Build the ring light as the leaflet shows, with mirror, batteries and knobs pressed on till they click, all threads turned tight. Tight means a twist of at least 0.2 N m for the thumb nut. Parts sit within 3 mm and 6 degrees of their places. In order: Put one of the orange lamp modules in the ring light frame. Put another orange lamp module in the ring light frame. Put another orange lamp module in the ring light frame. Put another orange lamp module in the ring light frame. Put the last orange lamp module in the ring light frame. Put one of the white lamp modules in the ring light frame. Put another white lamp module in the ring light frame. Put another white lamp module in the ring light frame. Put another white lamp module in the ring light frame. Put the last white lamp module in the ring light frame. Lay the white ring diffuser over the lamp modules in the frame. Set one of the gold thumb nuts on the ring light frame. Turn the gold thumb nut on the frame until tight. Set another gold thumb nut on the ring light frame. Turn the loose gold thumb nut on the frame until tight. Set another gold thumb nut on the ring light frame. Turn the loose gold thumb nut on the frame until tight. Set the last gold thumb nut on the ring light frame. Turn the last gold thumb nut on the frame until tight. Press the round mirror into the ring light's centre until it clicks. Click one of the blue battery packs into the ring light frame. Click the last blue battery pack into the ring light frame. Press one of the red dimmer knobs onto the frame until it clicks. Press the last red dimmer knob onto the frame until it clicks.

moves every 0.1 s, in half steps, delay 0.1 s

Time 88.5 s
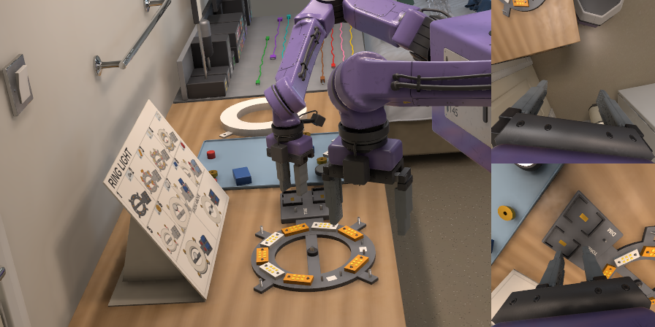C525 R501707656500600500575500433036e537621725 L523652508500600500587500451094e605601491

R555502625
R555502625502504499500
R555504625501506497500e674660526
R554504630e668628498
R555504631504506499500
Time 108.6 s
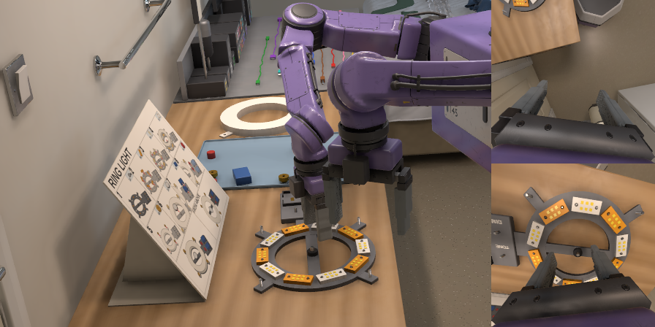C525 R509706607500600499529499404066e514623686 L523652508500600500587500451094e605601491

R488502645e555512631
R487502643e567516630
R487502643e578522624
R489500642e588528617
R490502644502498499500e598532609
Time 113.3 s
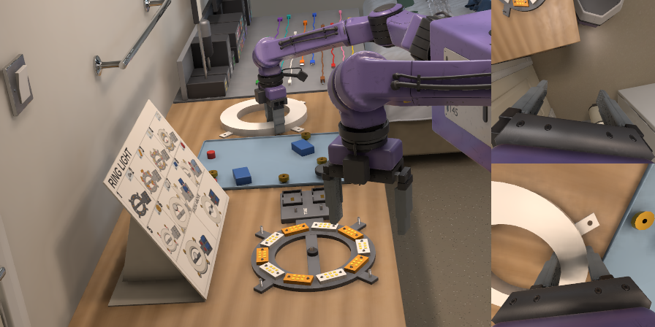C525 R494718772500600500533500406048e571644743 L523652508500600500587500451094e605601491

R504434461
R508432426
R511450391500498500500e545522502
R513472372
R514490361
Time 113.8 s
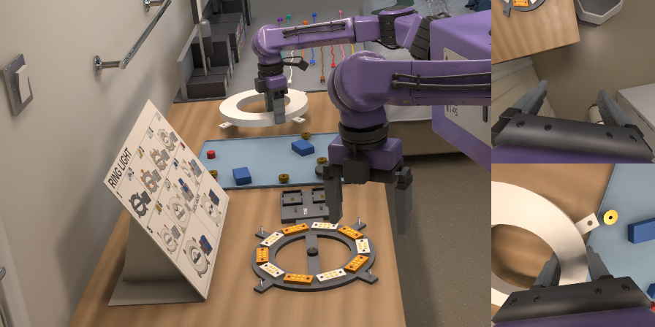C525 R495707762500600500533500406048e577647744 L523652508500600500587500451094e605601491

R515496358499498498500
R515498357
R517500356500498500500
R515500357
R517500356500498500500
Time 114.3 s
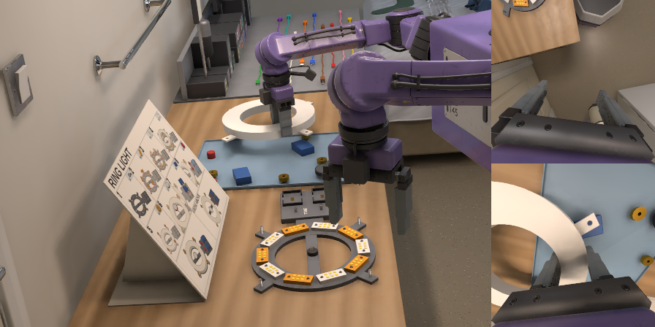C525 R498705732500600500534500406048e581647744 L523652508500600500587500451094e605601491

R517500356
R517500356497496499500
R515500357
R515500357
R516500354500498500500
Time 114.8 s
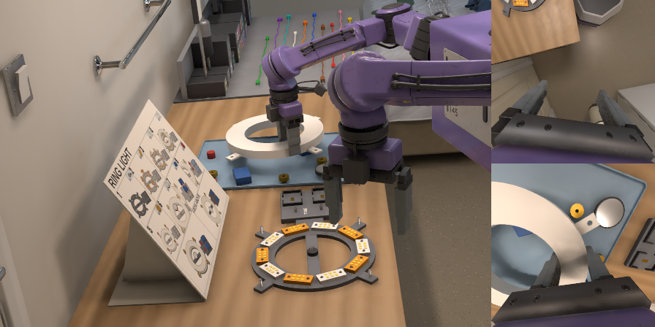C525 R501705702500600500535500406048e574644744 L523652508500600500587500451094e605601491

R516500354
R517498356
R517498356
R517500356500498500500
R517500356
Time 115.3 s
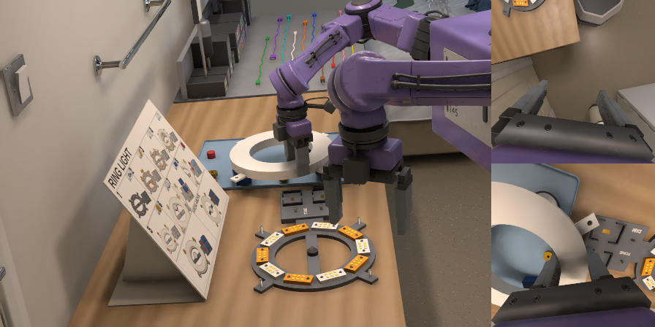C525 R504705672500600500536500407048e553636738 L523652508500600500587500451094e605601491

R515500357
R515498357498498501500
R517500356e401466389
R517500358e413472379
R517500356500498500500e421480372
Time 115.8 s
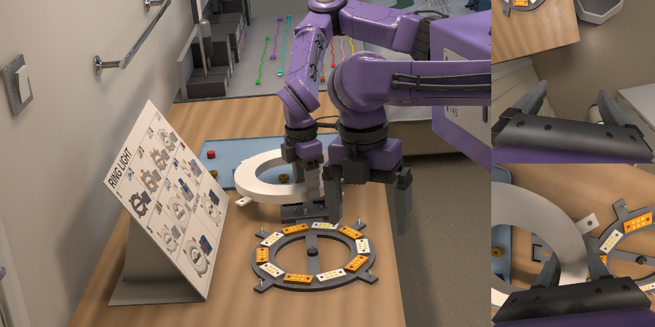C525 R507705642500600500537500407048e530626719 L523652508500600500587500451094e605601491

R517500356e432486368
R517498356e444492365
R517498356498498501500e457494360
R517500356e469498359
R517498356e480502359
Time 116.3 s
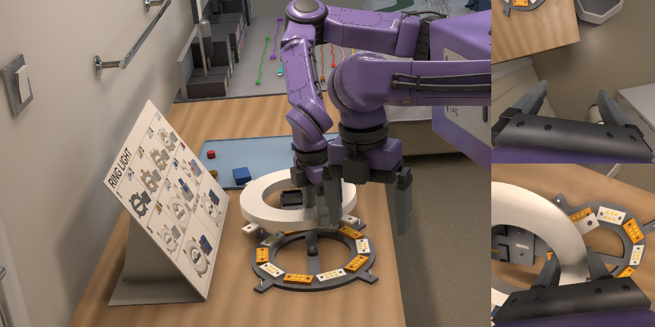C525 R511705608501600500538500407048e514623685 L523652508500600500587500451094e605601491

R516502360e491508360
R516502367501498502500e500512370
R513512391
R510518419
R506520454498500501500
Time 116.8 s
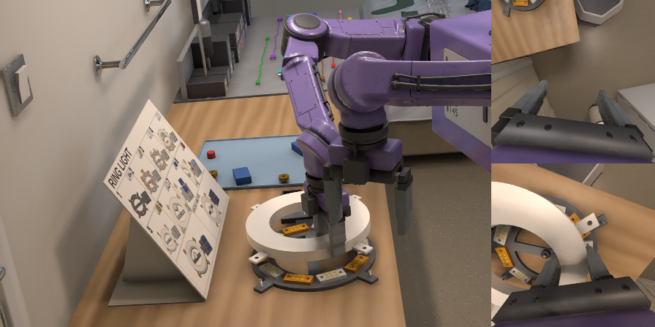C525 R514706583500600501539501408048e513625663 L523652508500600500587500451094e605601491

R501518479
R500512494
R500508500
R500504500
hold
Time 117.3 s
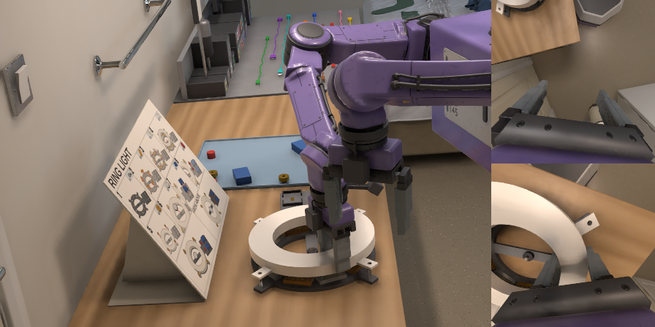C525 R515710577500600500539499408048e514627657 L523652508500600500587500451094e605601491

hold
hold
R501502502
R501506502
R501510502
R501512502
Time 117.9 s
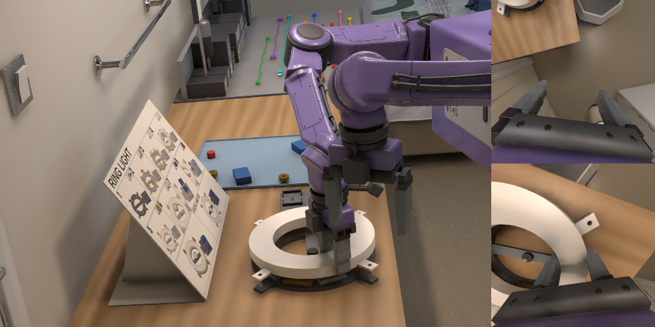C525 R515711577500600500539499408048e514628657 L523652508500600500587500451094e605601491

R500512500
R500512500
R500512500
R501514502e498516501
R501514502e499512498
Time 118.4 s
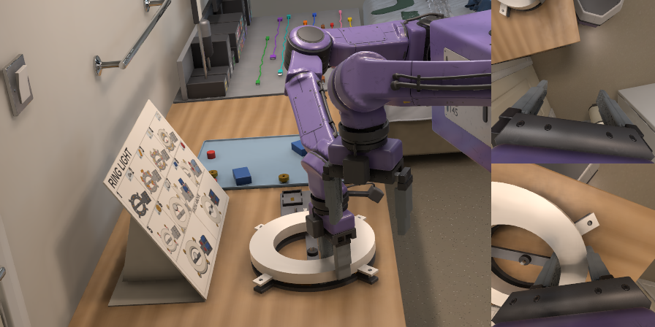C525 R515713577500600500539500408048e514629656 L523652508500600500587500451094e605601491

R498514501e499512498
R500512500
R500506500
hold
hold
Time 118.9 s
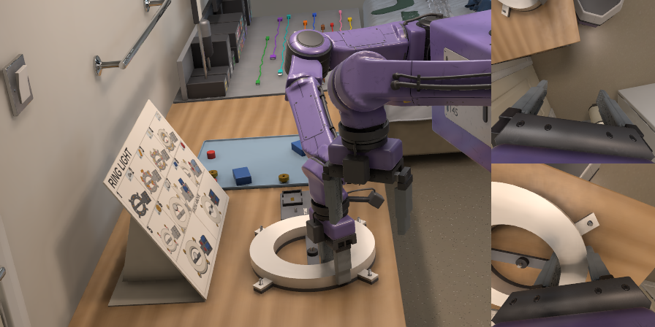C525 R514716577500600500539500408048e514631656 L523652508500600500587500451094e605601491

R500500500500500500510
R500498500500500500509
R501478502
R501456508500498500500
R494446540500492500500e495468550
R486456580500484500500e492472585
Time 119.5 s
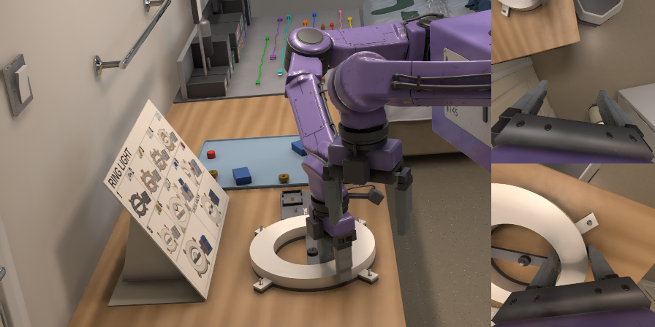C525 R515713577500600500539500408057e514629656 L523652508500600500587500451094e605601491

R479474616500480500500e492484618
R476488634499478498485e498494631
R476498640499476498500e508500636
R476500640502476499500e518504635
R476500642502476499500e530508633
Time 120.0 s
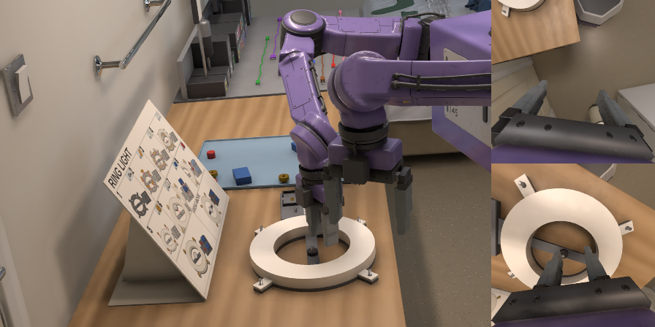C525 R510707599500600499551499414042e513626680 L523652508500600500587500451094e605601491

R476500642502478499500e541514634
R476502642502476499500e551518633
R476502642502476499500e561520625
R476502642502476499500e572522618
R476502642502478499500
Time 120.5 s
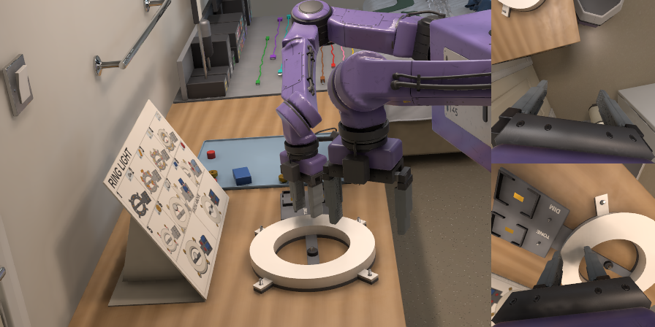C525 R505707629500600499565499424042e522628708 L523651508500600500587500451094e605601491

R476502642502478499500
R476502642502476499500
R477502644503476501500
R475502643503476501500
R476502640502478499500
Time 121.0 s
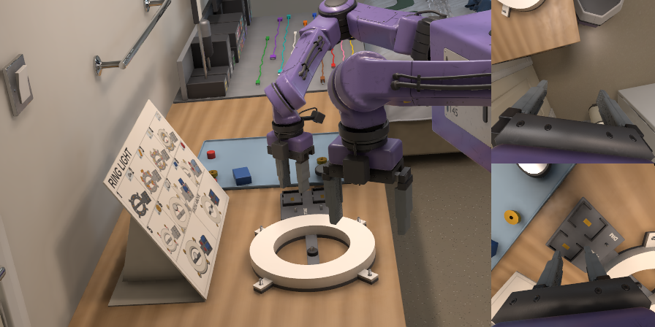C525 R500707659500600499577499437042e541633730 L523652508500600500587500451094e605601491

R478504633502478499500
R481508611502482499500
R486514587502486499500
R491516551
R495516525
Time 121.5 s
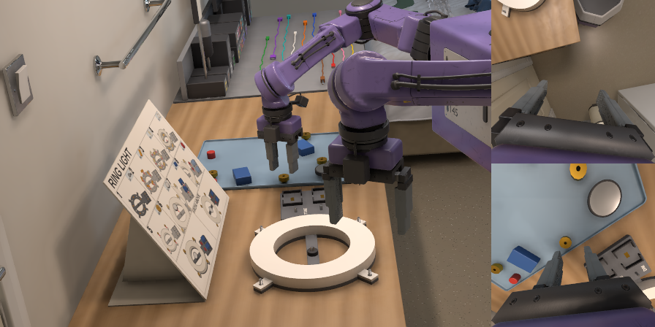C525 R495708684500600500586500449042e557638740 L523652508500600500587500451094e605601491

R498512507501498502500
R500508500
hold
R500502500
hold
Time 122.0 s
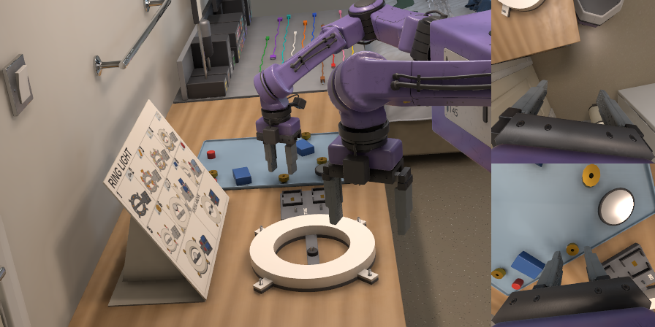C525 R495711687500600500587500450042e558638740 L523652508500600500587500451094e605601491

hold
R501512502
R503522503
R503532503
R503530503
R501522502
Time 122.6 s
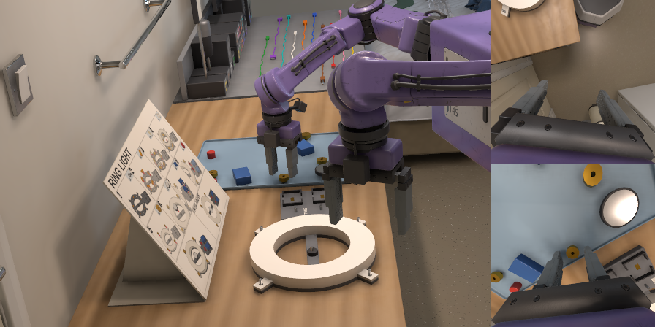C525 R495714688500600500587500450042e558639740 L523652508500600500587500451094e605601491

hold
hold
R500500500500500500475
hold
hold
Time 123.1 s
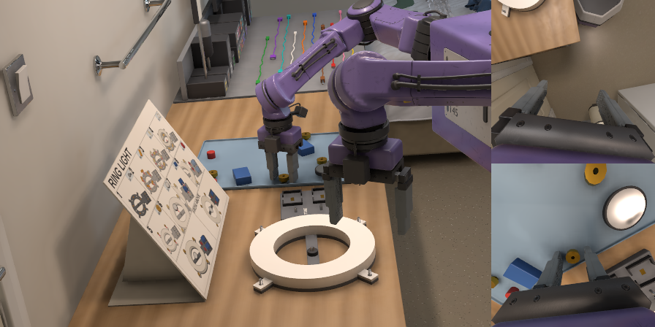C525 R495716688500600500587500450037e558639740 L523652508500600500587500451094e605601491

hold
R500496500
R499478498500500500493
R504454492500500500504
R518440465
R537442433
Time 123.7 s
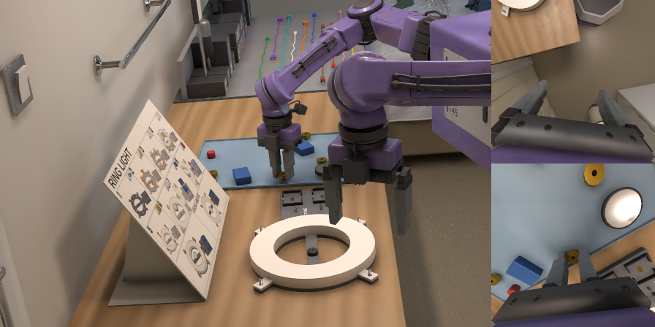C525 R495713688500600500587500450023e558639740 L523652508500600500587500451094e605601491

R553460403
R560478386
R564492379499498498500e436484472
R565500376
R568502377
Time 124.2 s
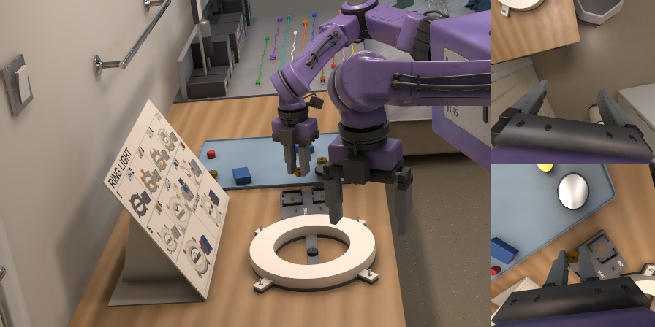C525 R505705669500600501587501450023e552636737 L523652508500600500587500451094e605601491

R568500377
R565500376498498501500
R565500376e406476411
R564500379e409480395
R561502384e418484388
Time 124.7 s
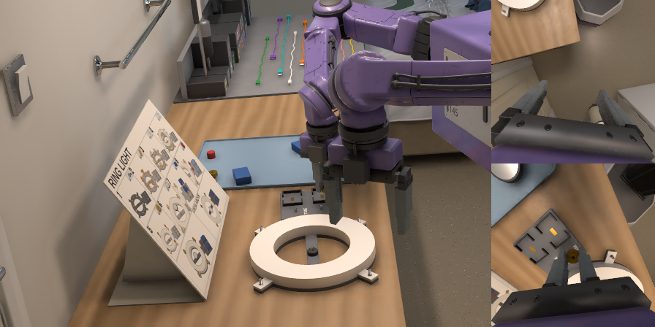C525 R519705643500600501587501451023e533630723 L523652508500600500587500451094e605601491

R551506404499498498500e435488401
R539510426
R524514457
R510514480
R503512495
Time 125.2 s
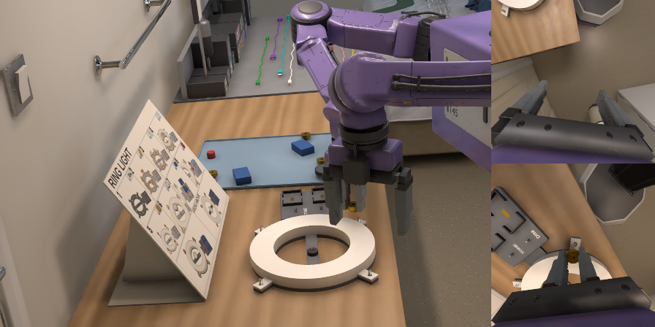C525 R530707624500600501588500452023e519628703 L523652508500600500587500451094e605601491

R498508501
hold
hold
R500500500
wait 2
R503500501
R504502505
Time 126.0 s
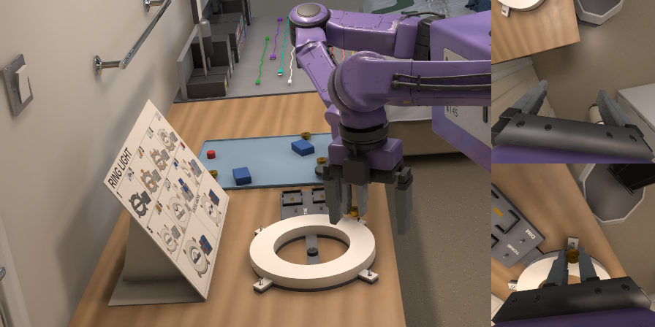C525 R530709623500600500588500452023e519629702 L523652508500600500587500451094e605601491

R507504508
R508504512
R508504512
R504506507
R503508503
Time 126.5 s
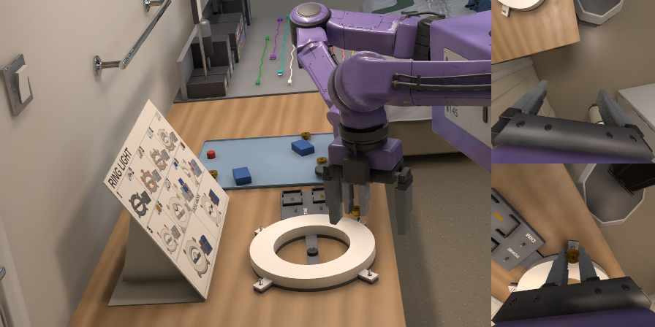C525 R531709625500600500588500452023e520629704 L523652508500600500587500451094e605601491

R500512500
R500512500
R500514500
R501514502
R500516500
